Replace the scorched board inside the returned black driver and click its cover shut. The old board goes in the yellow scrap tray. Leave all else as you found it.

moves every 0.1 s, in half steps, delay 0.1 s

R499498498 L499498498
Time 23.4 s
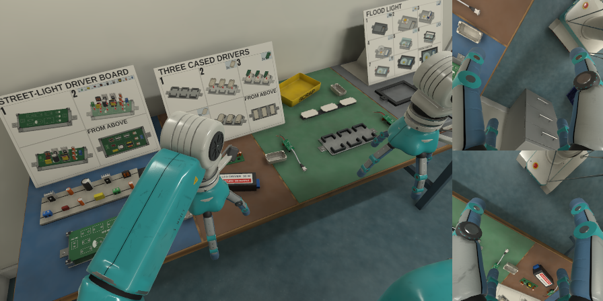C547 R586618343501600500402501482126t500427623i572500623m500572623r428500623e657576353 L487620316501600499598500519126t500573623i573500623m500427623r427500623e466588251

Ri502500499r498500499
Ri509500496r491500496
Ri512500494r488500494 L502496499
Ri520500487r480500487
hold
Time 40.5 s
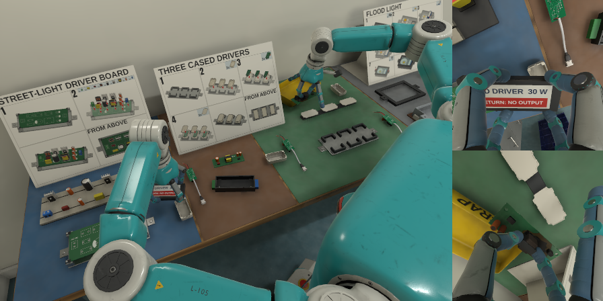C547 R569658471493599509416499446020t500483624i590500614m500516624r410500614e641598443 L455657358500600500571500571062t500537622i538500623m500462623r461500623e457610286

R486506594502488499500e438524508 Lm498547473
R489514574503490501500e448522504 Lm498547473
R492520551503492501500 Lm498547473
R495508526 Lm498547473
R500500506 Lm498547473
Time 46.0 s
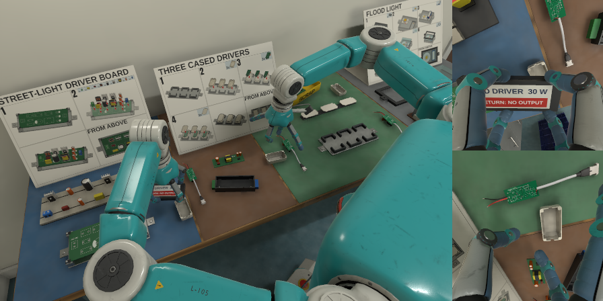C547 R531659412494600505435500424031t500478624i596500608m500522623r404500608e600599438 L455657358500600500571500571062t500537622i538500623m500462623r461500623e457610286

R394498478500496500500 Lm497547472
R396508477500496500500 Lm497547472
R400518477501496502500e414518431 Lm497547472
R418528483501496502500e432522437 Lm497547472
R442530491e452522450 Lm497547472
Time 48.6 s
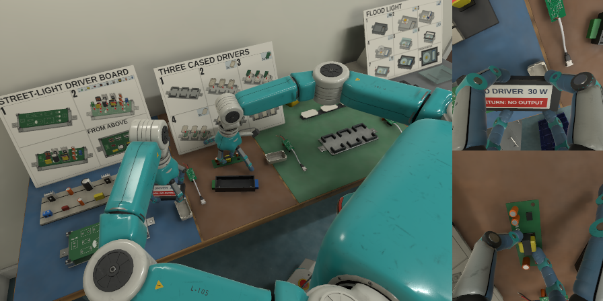C547 R494674404494600504440500420021t500483624i596500609m500517624r404500609e568612415 L455657358500600500571500571062t500537622i538500623m500462623r461500623e457610286

Rt500507498i496500503m500491497r505500504 Li454501474m497547472r547501473
Rr505500504 Li454501474m497547472r547501473
Ri497500502r505500504 Li454501474m497547472r547501473
Li454501474m497547472r547501473
R502494499t500506497i497500502m500491496 Li454501474m497547472r547501473
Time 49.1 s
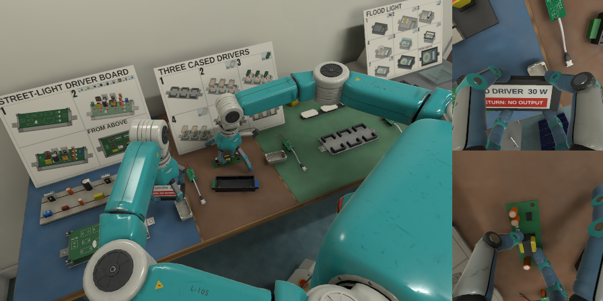C547 R494674404494600504440500420020t500484624i591500612m500517624r411500614e568612415 L455657358500600500571500571062t500537622i538500623m500462623r461500623e457610286

R501478497500502500500 Li454501474m497547472r547501473
R500456496500506500500 Li454501474m497547472r547501473
R507434484500512500500 Li454501474m497547472r547501473
R513428469500516500500i499500501r499500499e501454502 Li454501474m497547472r547501473
R521442444500518500500 Li455501474m497547472r547501473
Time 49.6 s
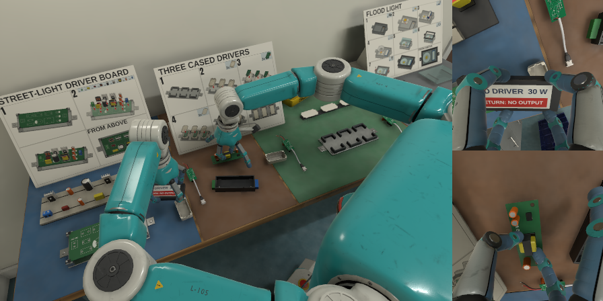C547 R495666403494600504436500423020t500484624i588500614m500517624r414500616e569608415 L455657358500600500571500571062t500537622i538500623m500462623r461500623e457610286

R526466425500520500500 Li455501474m497547472r547501473
R530490419500520500500i498500502r502500501 Li455501474m497547472r547501473
R530508423500518500500 Lm497547472r547501473
R521522444500514500500i497500502r503500502 Lm497547472r547501473
R511528468500510500500i496500503r503500502 Lm497547472r547501473
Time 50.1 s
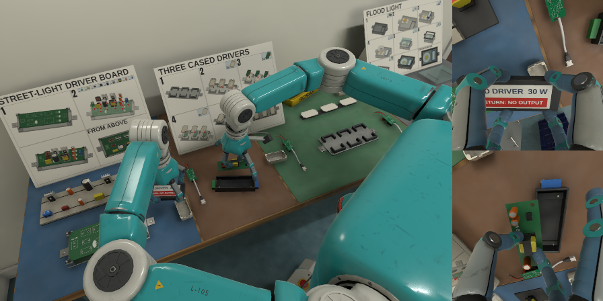C547 R502660385495600506424500435020t500484624i587500616m500517624r414500617e569602415 L455657358500600500571500571062t500537622i538500623m500462623r461500623e457610286

R505518485 Lm497547472r547501473
Lm497547472r547501473
R502498499 Lm497547472r547501473
Lm497547472r547501473
Lm497547472r547501473
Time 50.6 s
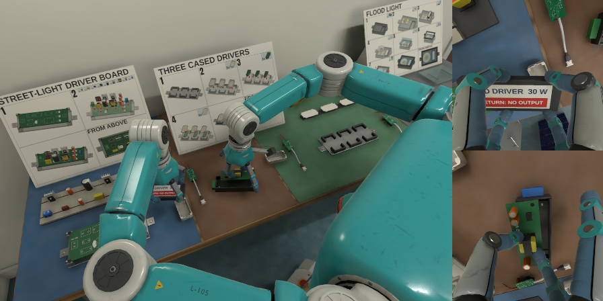C547 R503664381495600506421500438020t500484624i583500618m500517624r417500618e568604414 L455657358500600500571500571062t500537622i538500623m500462623r461500623e457610286

Lm497547472r547501473
R495504493500504500500 Li455501475m497547472r547501473
R486518482500506500500 Li455501475m497547472r547501473
R485526478500506500500 Li455501475m497547472r547501473
R493524488e488510486 Li455501475m497547472r547501473
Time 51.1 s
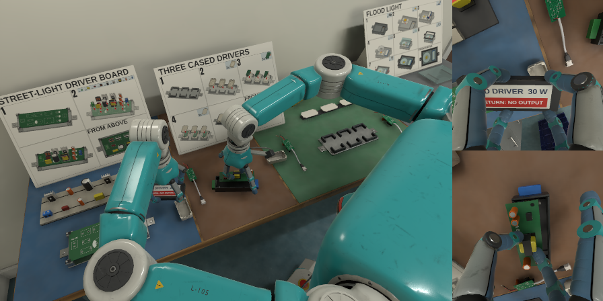C547 R502666379495600506420500440020t500484624i583500618m500517624r417500618e566605412 L455657358500600500571500571062t500537622i538500623m500462623r461500623e457610286

R500518496 Li455501475m497547472r547501473
R502514499 Li455501475m497547472r547501473
R502512499 Li455501475m497547472r547501473
R502506499 Li455501475m497547472r547501473
R501502497 Li455501475m496547472r547501473
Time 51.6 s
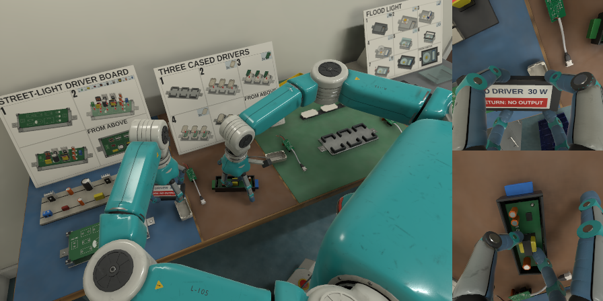C547 R500672378496600506419500442020t500484624i583500618m500517624r417500618e565608410 L455657358500600500571500571062t500537622i538500623m500462623r461500623e457610286

Li455501475m496547472r547501473
Li455501475m496547472r547501473
Li455501475m496547472r547501473
Li455501475m496547472r547501473
Rt500503499m500496498 Li455501475m496547472r547501473
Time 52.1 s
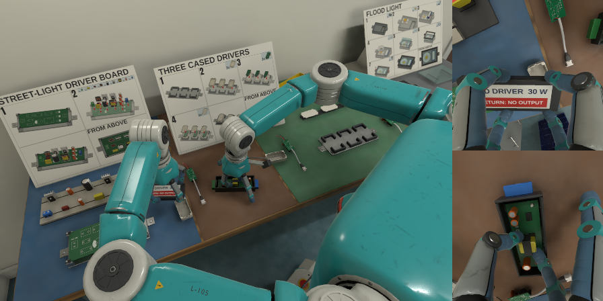C547 R500672378495600506419500441020t500484624i583500618m500517624r417500618e565608410 L455657358500600500571500571062t500537622i538500623m500462623r461500623e457610286

Rt500499500m500499500 Li455501475m496547472r547501473
Rt500498500m500501500 Li455501475m496547472r547501473
Rt500497500m500503500 Li455501475m496547472r547501473
Rt500497500m500504500 Li455501475m496547472r547501473
Rt500496500i504500498m500505500r496500498 Li455501475m496547472r547501473
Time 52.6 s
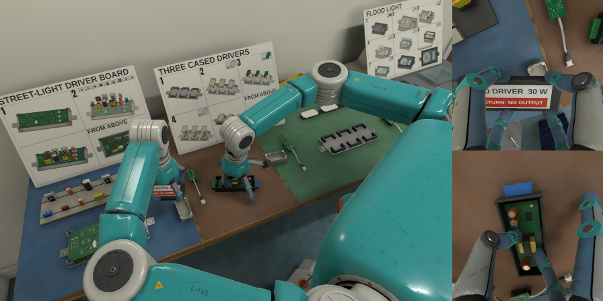C547 R500672378496600506419500441024t500481624i583500618m500518624r417500618e565608410 L455657358500600500571500571062t500537622i538500623m500462623r461500623e457610286

Ri508500494r492500494 Li455501475m496547472r547501473
Ri508500494m500503500r492500494 Li455501475m496547472r547501473
Ri507500494r493500494 Li455501475m496547472r547501473
Ri507500495m500502500r492500493 Li455501475m496547472r547501473
R503480501 L517496504i455501475m496547472r547501473
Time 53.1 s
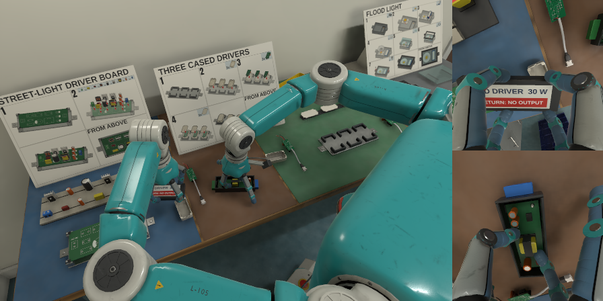C547 R500673378496600506419500441031t500478624i591500613m500522623r412500615e565608410 L455657358500600500571500571062t500537622i538500623m500462623r461500623e457610286

R505452502t500500499m500502500r494500495 L542496513i455501475m496547472r547501473
R523434510i501500499m500500499r494500495 L567496523i455501475m496547472r547501473
R554434521m500499500r497500497 L584498527i455501475m496547472r547501473
R577446531r498500498e557464561 L592498530i455501475m496547472r547501473
R590466535e570470567 L594498531499500498500i455501475m496547472r547501473
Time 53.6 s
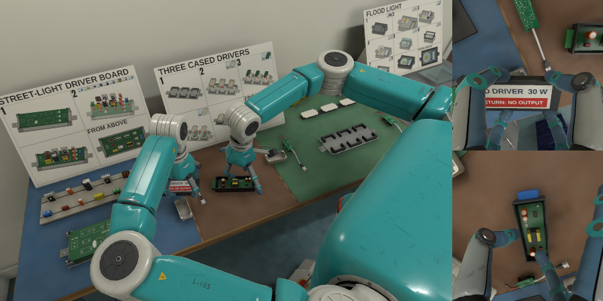C547 R506661380495600506419500441032t500478623i596500609m500523623r405500609e569602415 L467657363500600500571500571062t500537622i538500623m500462623r461500623e459610291

R595482537 L594498531i455501475m496547472r547501473
R597492538 L594498531i455501475m496547472r547501473
R597496538 L592504530i455501475m496547472r547501473
R597496538 L591510528i455501475m496547472r547501473
R587498534 L576514523i455501475m496547472r547501473
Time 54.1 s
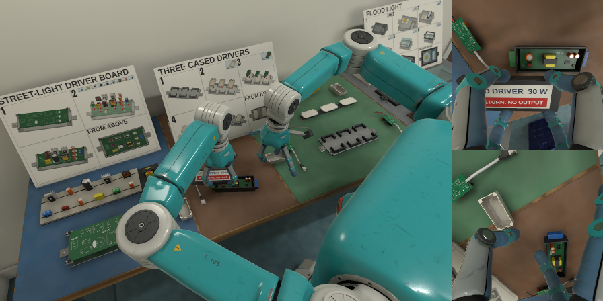C547 R531657391495600506419500442031t500478623i596500609m500522623r404500609e590597432 L492657371501600499571500571062t500537622i538500623m500462623r461500623e465611305

R567498527 L554520517501500497500i455501475m496547472r547501473
R541498516 L530520510i455501475m496547472r547501473
R517498506e517490504 L512510502i455501475m496547472r547501473
Re502494499 Li455501475m496547472r547501473
Li455501475m496547472r547501473
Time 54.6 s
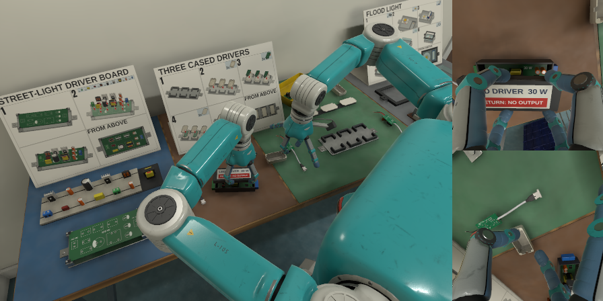C547 R546657397496600506419500442031t500478623i596500609m500522623r404500609e604596439 L505662376502600500571499571062t500537622i538500623m500462623r461500623e470614312

Lt500467487i455501475m496547472r547501473
L501508502i455501475m496547472r547501473
L503530507497498499500i455501475m496547472r547501473
L504538509497498497500i455501475m496547472r547501473
L501528504i455501475m496547472r547501473
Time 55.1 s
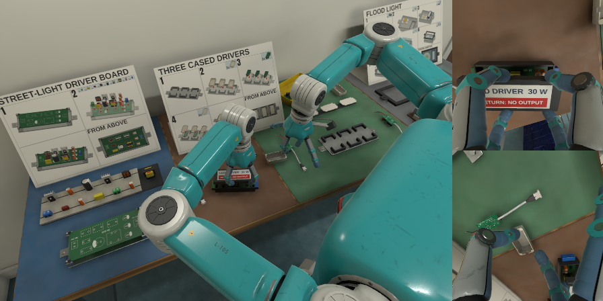C547 R546657397496600506419500442031t500478623i596500609m500522623r404500609e604596439 L505665376502600499570499571062t500537622i538500623m500462623r461500623e470616313

R501496497 L502516499i455501475m496547472r547501473
L502510499i455501475m496547472r547501473
L500510500i455501475m496547472r547501473
L499512498i455501475m496546472r547501473
L499516498i455501475m496546472r547501473
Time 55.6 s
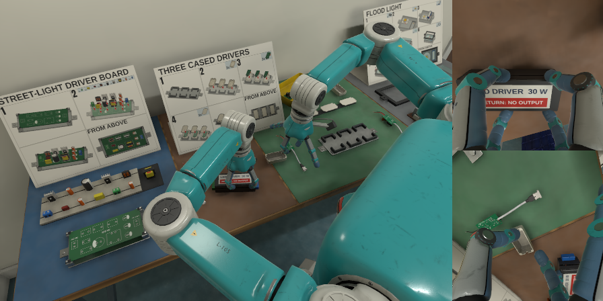C547 R546657397496600506419500442031t500478623i596500609m500522623r404500609e604596439 L505670377503600499570499571062t500537622i538500622m500462623r461500623e471619313

L499520498i455501476m496546473r547501473
L499522498i455501476m496546473r547501473
Lt500466484i454500474m500547475r547500474
L499516498
L499506498
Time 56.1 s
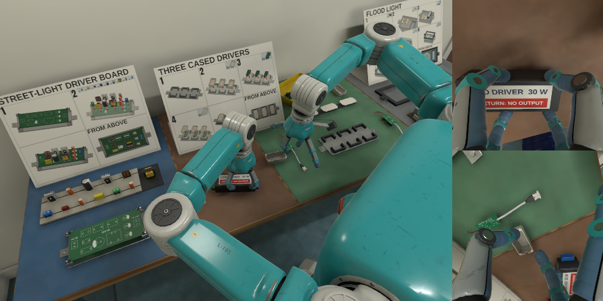C547 R546657397496600506419500442031t500478623i596500609m500522623r404500609e604596439 L505671377502600499570499571062t500537622i538500622m500461622r461500623e471619313

L499496498497500499500
L499488498498500501500
L502484499501500502500
L502486499
hold
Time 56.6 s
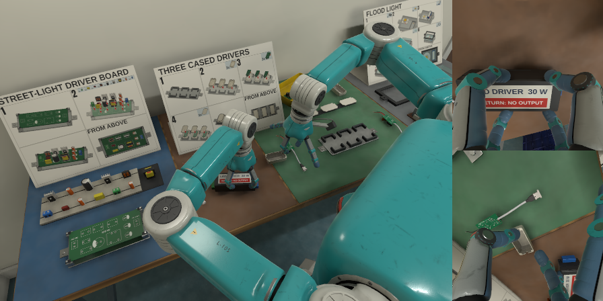C547 R546657397496600506419500442031t500478623i596500609m500522623r404500609e604596439 L505670377501600499570500571062t500537622i538500622m500461622r461500623e471618314

hold
hold
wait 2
L502494499
hold
hold
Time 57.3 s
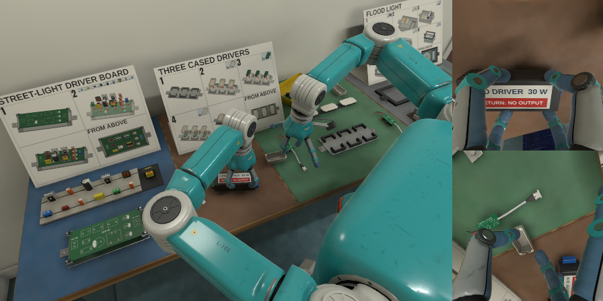C547 R546657397496600506419500442031t500478623i596500609m500522623r404500609e604596439 L505669377501600499570500571062t500537622i538500622m500461622r461500623e471617314

hold
L501504497
L501508497t500473490i462500484m500538484r538500484
L502506499t500490498i486500497m500514497r514500497
Lt500501500i501500500m500499500r499500500
Lt500502500i502500500m500498500r498500500
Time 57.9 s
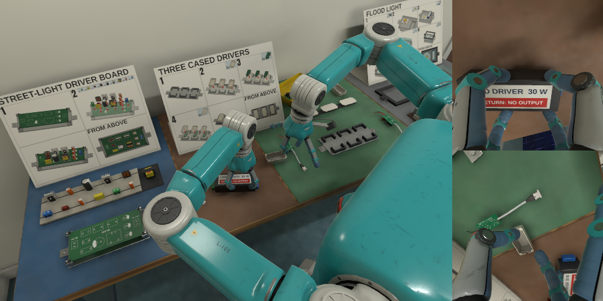C547 R546657397496600506419500442031t500478623i596500609m500522623r404500609e604596439 L505671377501600499570500571063t500538622i538500623m500461622r460500623e471618313

Lt500503500i502500500m500498500r498500500
Lt500503500i503500500m500497500r497500500
Lt500506500i507500500m500494500r494500500
Lt500507500i507500500m500494500r494500500
Lt500504500i505500500r496500500
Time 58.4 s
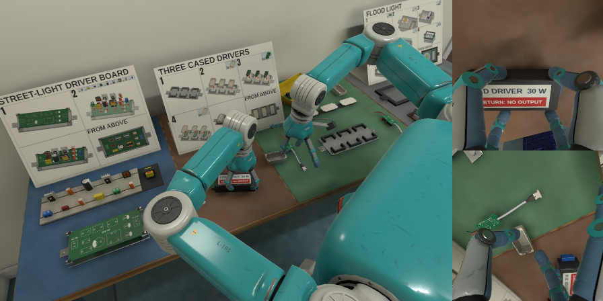C547 R546657397496600506419500442031t500478623i596500609m500522623r404500609e604596439 L505671377501600499570500571076t500544623i545500623m500455623r455500623e471618314

Li501500500m500499500r499500500
L501492497t500504500i504500500m500497500r497500500
L501464497t500510500i509500500m500491500r491500500
L499430496e499472503
L489408494i506500500m500494500
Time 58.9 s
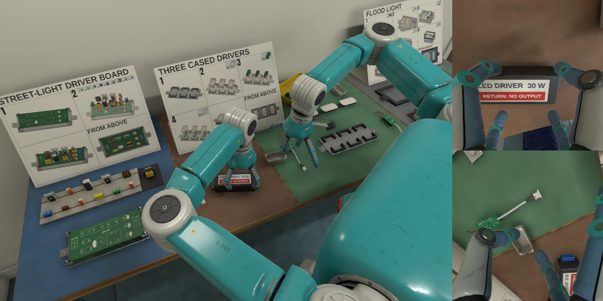C547 R546657397496600506419500442031t500478623i596500609m500522623r404500609e604596439 L505666377501600499570500571093t500554623i553500623m500447623r447500623e471617314

L478406487
L462438481
L455474479
L469496487
hold
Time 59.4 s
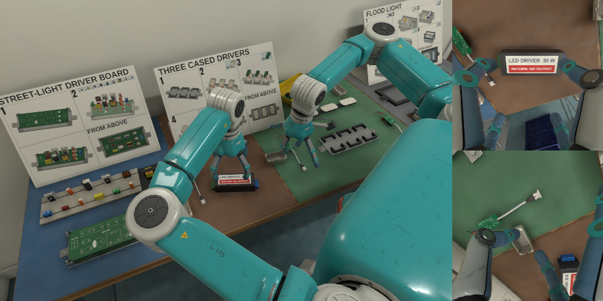C547 R546657397496600506419500442031t500478623i596500609m500522623r404500609e604596439 L496650373501600499570500571100t500557623i556500623m500444623r444500623e468608309

L502498499
hold
hold
hold
hold
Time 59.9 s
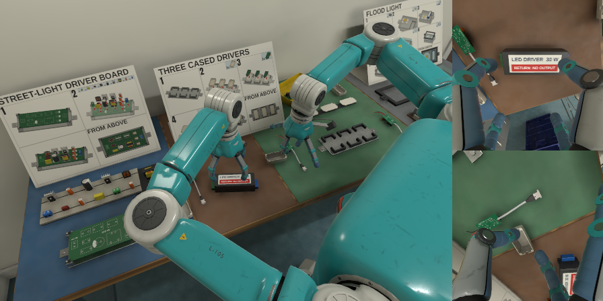C547 R546657397496600506419500442031t500478623i596500609m500522623r404500609e604596439 L496651373501600499570500571100t500557623i556500623m500444623r444500623e467608308

hold
hold
hold
hold
